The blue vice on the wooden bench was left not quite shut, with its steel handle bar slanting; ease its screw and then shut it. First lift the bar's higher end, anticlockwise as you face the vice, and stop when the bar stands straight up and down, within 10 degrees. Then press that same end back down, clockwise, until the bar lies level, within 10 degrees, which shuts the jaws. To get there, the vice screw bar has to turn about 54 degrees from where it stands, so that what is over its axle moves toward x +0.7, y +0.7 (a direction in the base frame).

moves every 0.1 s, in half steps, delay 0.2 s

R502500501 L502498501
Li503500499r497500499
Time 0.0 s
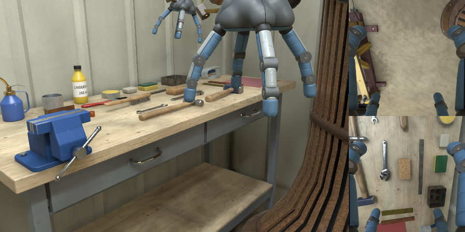C515 R506506639479598496496504600195t500390679i609500679m500609679r391500679e585468717 L537524392500600500495500600195t500610679i610500679m500390679r390500679e638476380

Li513500495r487500495
R503498502 Li523500489r477500489
Li529500483r471500483
Li522500484r477500484
Li512500490r488500490
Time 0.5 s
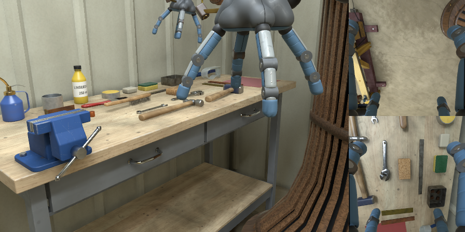C515 R506506639479598496496504600195t500390679i609500679m500609679r391500679e585468717 L536524392500600500495500600195t500610679i627500671m500390679r373500671e638475380

Li505500496r495500495
Li503500497r495500496
Li506500495m500501500r495500495
L498498503500502503500t500494500m500506500
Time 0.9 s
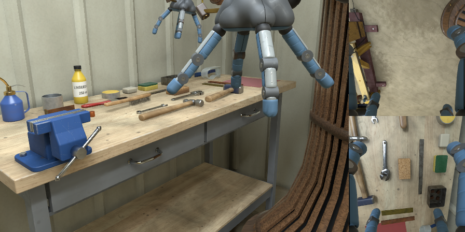C515 R506506639479598496496504600195t500390679i609500679m500609679r391500679e585468717 L537524392500600500495500600195t500610679i641500662m500390679r359500662e638475380

L490500507498508506500t500488500m500511500
L479502511497514510500t500488500m500511500
L469504517499520514500t500491500m500511500
L461506518498524519500t500494500m500511500
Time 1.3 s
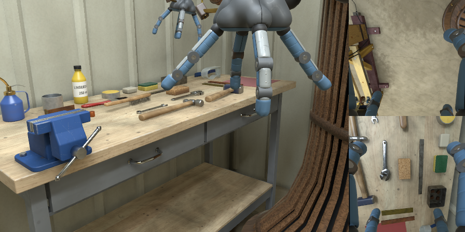C515 R506506639479598496496504600195t500390679i609500679m500609679r391500679e585468717 L534524392497600499499501600181t500600679i645500659m500399679r359500662e638476380

L454508520497528520500t500495500m500511500
L451510521497530523500t500495500m500511500e492528504
L450512522497530523500t500494500m500511500
L451512521497530523500t500492500m500511500
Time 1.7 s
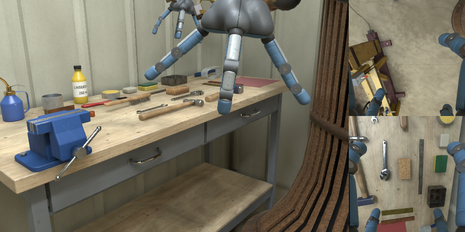C515 R506506639479598496496504600195t500390679i609500679m500609679r391500679e585468717 L524526396484599500519503598159t500591679i645500658m500413679r360500662e636482381

L452512523497530523500t500492500m500511500
L453512522497528523500t500492500m500512500
L451514521497528523500t500492500m500512500e494538508
L451516521499530524500t500492500m500512500e496538509
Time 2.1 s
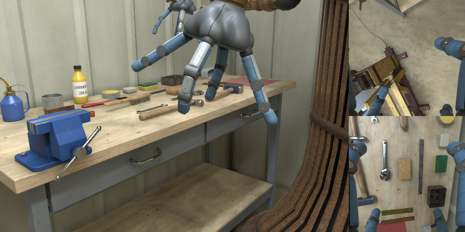C515 R506506639479598496496504600195t500390679i609500679m500609679r391500679e585468717 L512529401468595504540510591136t500582679i645500658m500426679r360500663e635489382

L453516522497530523500t500492500m500512500
L454516520497530523500t500492500m500512500
L453516519497530523500t500489500m500513500
L453518519499530524500t500488500m500513500
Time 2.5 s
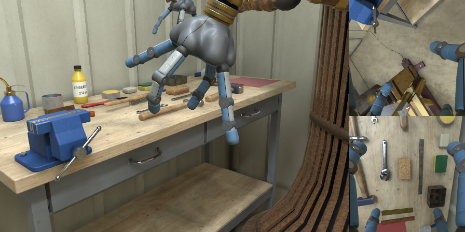C515 R506506639479598496496504600195t500390679i609500679m500609679r391500679e585468717 L501532406454588511557520580111t500572679i645500658m500441679r360500663e633497384

L453520522499528524500t500488500m500513500
L453520522497528523500t500487500m500513500e483540515
L453520522497530523500t500487500m500513500e481536515
L456522522497530523500t500487499m500512499e478540519
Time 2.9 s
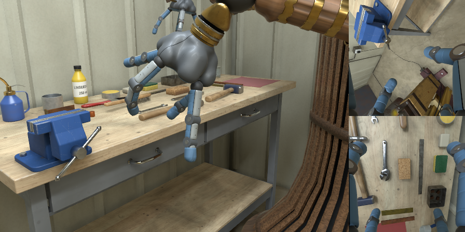C515 R506506639479598496496504600195t500390679i609500679m500609679r391500679e585468717 L489536410443579522570532564081t500557679i645500658m500456679r360500663e630508387

L456524522497528523500t500487499m500507499e474542521
L456526522497528523500t500487500m500504500e471540521
L457526523497530523500t500489500m500502500e467538523
L463524522497526520500t500498499m500507498r495500495e469534521
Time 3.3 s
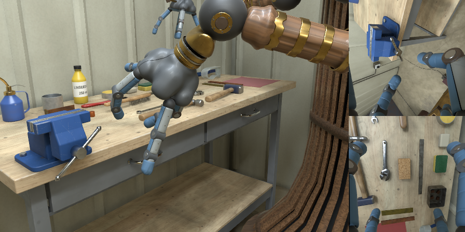C515 R506506639479598496496504600195t500390679i609500679m500609679r391500679e585468717 L478542415437570534576545547052t500540679i645500658m500469679r360500663e625516391

L471522518497520518500t500490495i497500502m500519491r498500498e473528519
L481516515497516513500t500499500i501500499m500502500r494500495e479520514
L487508510500510510500t500492498i499500500m500507497r496500497
L495504506501506506500t500488495i498500502m500511493r501500500
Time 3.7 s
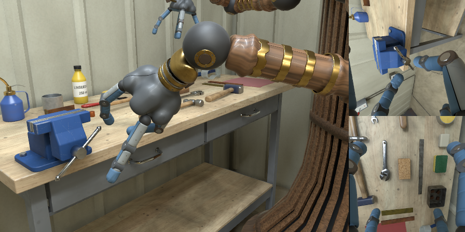C515 R505506639479598496496504600195t500390679i609500679m500609679r391500679e585468717 L470547420435561545576557531029t500529676i642500661m500481674r361500663e619523395

Lt500503502i504500496m500492503r497500497
Lt500506504i505500496m500487506
L502498501i506500495
hold
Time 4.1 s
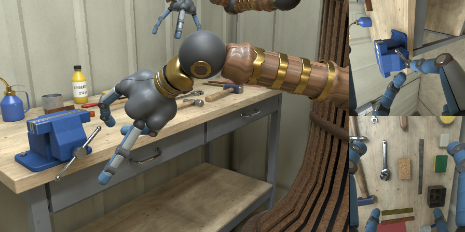C515 R506506639479598496496504600195t500390679i609500679m500609679r391500679e585468717 L469548421435559548575560528026t500526676i642500661m500480675r358500660e617525397

hold
hold
L504496501
hold
hold
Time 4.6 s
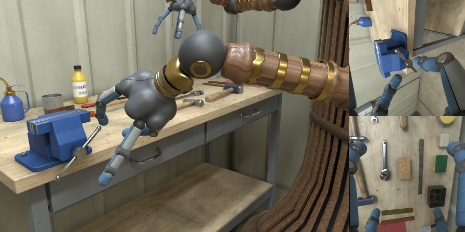C515 R506506639479598496496504600195t500390679i609500679m500609679r391500679e585468717 L469548421435559548575560528039t500530679i645500658m500471679r355500658e617525397

L500498503
L489500511
L476504525t500497500m500503500
L464510538t500495500m500505500
L457514543t500495500m500505500
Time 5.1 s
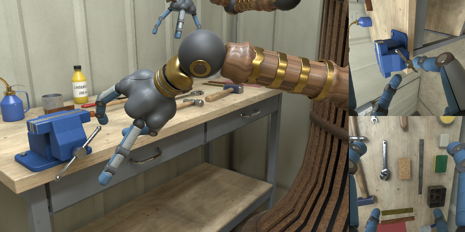C515 R506506639479598496496504600195t500390679i609500679m500609679r391500679e585468717 L468548422435559548575560528039t500530679i645500659m500471679r355500658e616525397

L457520540t500499499m500502499e456498509
L462522534t500496498i499500500m500506497r502500502
L471520528t500498500i501500499m500502500r499500500
L479518521500502500500t500497501m500503501
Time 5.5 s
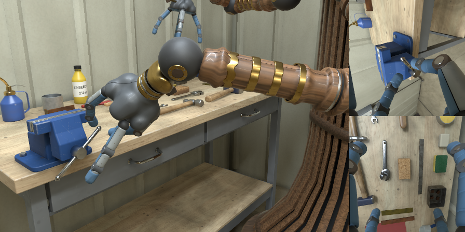C515 R505506639479598496496504600195t500390679i609500679m500609679r391500679e585468717 L459551430435559548575559528030t500525679i645500659m500475679r355500658e607526399

L485512513t500497501m500502501
L491506508t500496500m500504500
L498502503499498502500t500495500m500505500
Lt500495500m500505500
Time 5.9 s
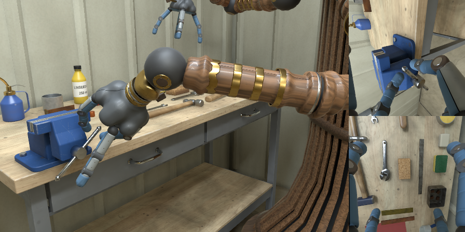C515 R506506639479598496496504600195t500390679i609500679m500609679r391500679e586468717 L453556435436559549576559527022t500521679i644500660m500479679r355500658e601527401

Lt500495500m500505500
Lt500495500m500505500
Lt500495500m500505500
Lt500495500m500506500
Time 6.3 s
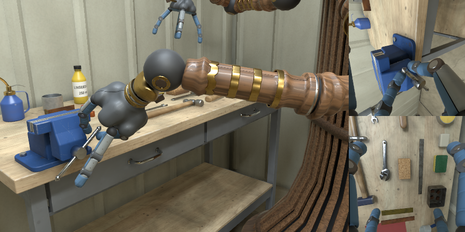C515 R506506639479598496496504600195t500390679i609500679m500609679r391500679e586468717 L452556436435559548575560528010t500515679i644500659m500485679r355500659e602527401

L501496498501500498500t500500499m500506500
L500492497504498498500t500501499m500506499
L496488495508496496500t500493496i501500499m500507495r501500500
L494484491512494494500t500486494i497500502m500511492r504500503
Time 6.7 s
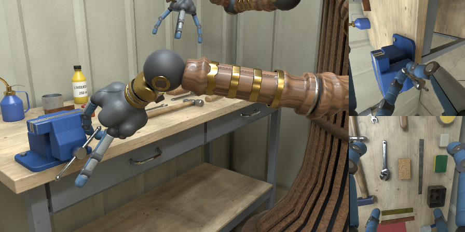C515 R506506639479598496496504600195t500390679i609500679m500609679r391500679e586468717 L452556436436559549576559528003t500512680i644500659m500489680r355500659e601527401

L493482487515492494500t500482491i493500506m500514490r507500506
L491482483515490494500t500485492i492500506r507500505
L491484483515490494500t500488493i494500505m499516490r506500504
L490486480516490492500i495500504r505500504
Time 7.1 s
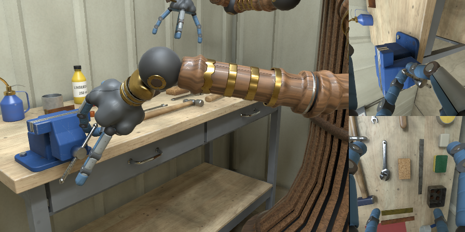C515 R505506639479598496496504600195t500390679i609500679m500609679r391500679e586468717 L450554434436558551577553536000t500510679i638500664m501492678r362500665e599526401

L491488478516492492500t500492495i493500504m498516490r508500505
L490490477515492494500i496500502e484488498
L490492477514490495500
L493492477512490494500t500491495m498514491r505500503
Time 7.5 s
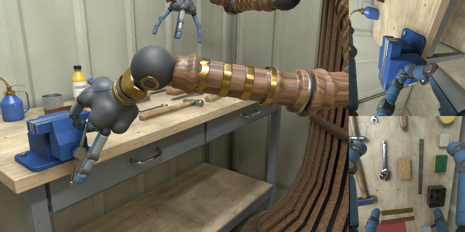C515 R505506639479598496496504600195t500390679i609500679m500609679r391500679e586468718 L447551431436555554577543547000t500507677i630500670m501493677r370500670e596525402

L496496479511494496500
L498498483507496498500
L501498486
L504498488500498500500
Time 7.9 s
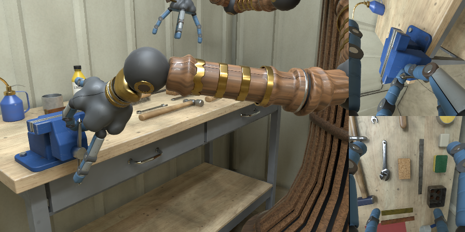C515 R505506639479598495496504600195t500390679i609500679m500609679r391500679e586468717 L444550428435552556576534556000t500507677i623500675m500494677r377500674e593524402

hold
hold
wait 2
L509498494496500505500
L514498498494500508500
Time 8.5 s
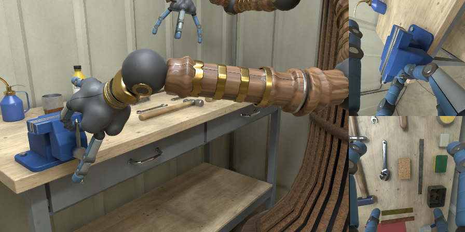C515 R505506639479598495496504600195t500390679i609500679m500609679r391500679e586468717 L444550428435552556575533557000t500506677i623500675m500494677r378500675e593523402

L519500505489502511500
L524502511485502516500i506500496m500516489r501500500
L526504515485502519500
L527508513485504519500
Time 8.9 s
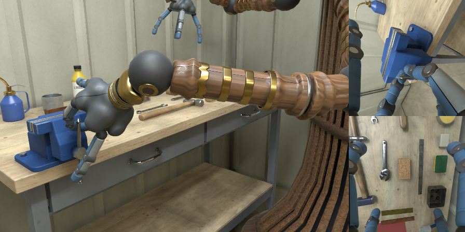C515 R505506639479598496496504600195t500390679i609500679m500609679r391500679e586468717 L445550430431550552573544553000t500505677i623500675m500492678r378500675e598527403

L524510511484504518500t500493496r503500501
L524510511484504518500e531526512
L524512511485504519500m498516490r504500501e530528513
L523516510485504519500r503500501
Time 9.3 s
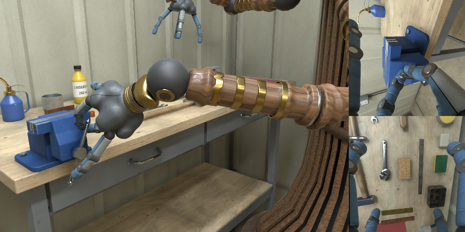C515 R506506639479598495496504600195t500390679i609500679m500609679r391500679e586468718 L448552433427547549568557546000t500505677i624500674m501493677r381500676e603533405

L523518510484502518500
L520518507484502518500t500494496m497517489
L518520506485504519500
L518522506485504519500
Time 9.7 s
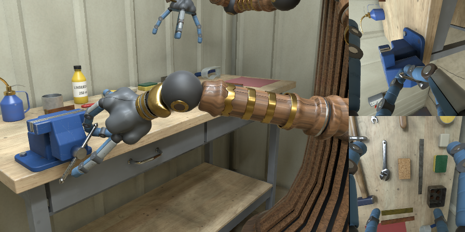C515 R506506639479598495496504600195t500390679i609500679m500609679r391500679e586468718 L451556436422542546560571537000t500504677i624500674m501492678r384500677e609540409

L516526505485504516500t501495497m497518489
L514526501484502518500
L511526499485502519500t501496497m496518489
L510526497487504517500t501495497e513524525
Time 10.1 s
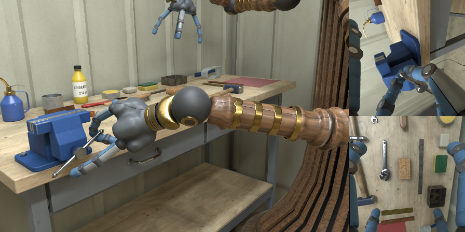C515 R506506639479598495496504600195t500390679i609500679m500609679r391500679e586468717 L453560438418536544550582527000t500504676i624500674m502493678r384500677e614547415

L509526494486504515500t501495497m495517489e510518520
R502498497 L508524493487502513500t501495497m494517489e509518522
L506516492491500511500t501495497e507514518
L506510492494500508500t501495497
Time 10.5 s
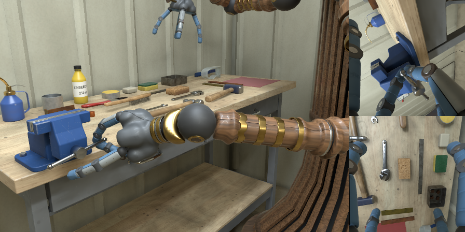C515 R506506639479598495496504600195t500390679i609500679m500609679r391500679e586468717 L453565439415530543540590517000t500504676i624500674m503493678r384500677e617552421

Lt501495497m493516489
Lt501495497
Lt502495497
Lt502495497
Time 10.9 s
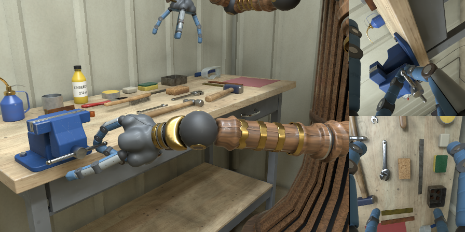C515 R506506639479598495496504600195t500390679i609500679m500609679r391500679e585468717 L453567439414527542536593513000t500504676i624500674m503494677r384500677e617555424

Lt501496498i504500497m496512492
L507500490t500499499i501500499m498504497
L510498490t500501500i501500500m500499500
L510496490t500501500
L509494492t500501500m499500499
L508492493t500501499m498500498
L509492495t500506499i508500495m497497498r490500495
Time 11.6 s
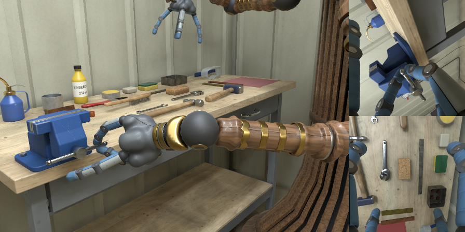C515 R505506639479598495496504600195t500390679i609500679m500609679r391500679e585468717 L454567438414527542536592513000t500507677i623500675m505489679r384500677e618555423

L516492492501500498500t500514500i513500491m496490499r480500489
L524492488501500496500t500520500i511500493m495483499r480500488
L533490483503500492500t500521500i506500495m496478499r482500488
L544488478503500490500t500517501i510500492m499481501r488500491
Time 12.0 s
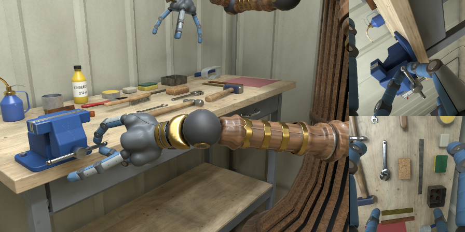C515 R506506639479598496496504600195t500390679i609500679m500609679r391500679e585468717 L456566437414528542536592514011t500515678i631500670m502484678r375500672e619554423

R501500498 L552486472504500485500t500514501i510500492m501483502r492500494e532482474
L557484468505500484500t500515501i508500493m501484502e536476470
L560484465507502485500t500516500m501483500r498500498e535474471
R503498500 L558482464507502485500t500517500i502500498m500482500
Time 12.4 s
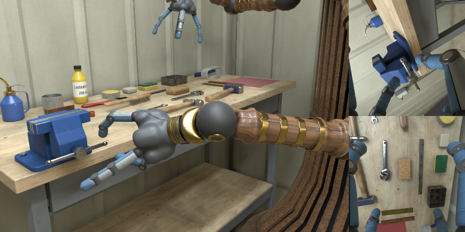C515 R506506639479598495496504600195t500390679i609500679m500609679r391500679e585468717 L465563432416534542543589516058t500539679i642500661m499461678r356500660e626552420

L555478464505500484500t500517500i504500496m500482500r498500498
L552470465505500484500t500517500m500482500r496500497
R502498501 L550462465505502484500t500517500m500482500
L542456469504502485500t500517500i503500497m500482500r498500498e516454457
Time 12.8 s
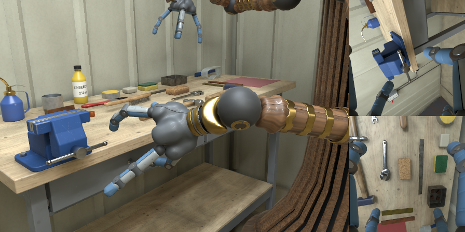C515 R506506639479598496496504600195t500390679i609500679m500609679r391500679e585468717 L477560424420541543553582520101t500561679i643500661m500440679r357500660e634547415

L531456476503500487500t500517500m500482500
L522460484503500490500t500517500m500482500
L512468491503502492500t500517500i503500497m500482500
L506480495t500515500m500482499
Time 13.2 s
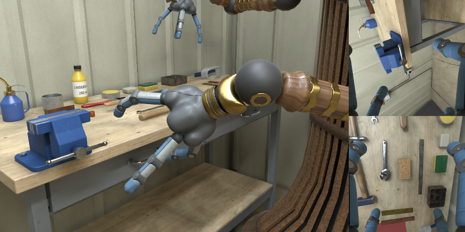C515 R506506639479598496496504600195t500390679i609500679m500609679r391500679e585468717 L486552417425549545562575523145t500583679i642500661m500418679r354500657e639539407

L504490498501500498500t500515500m500484500
Li503500497m500490500
Lt500505500
Li503500497m500499500
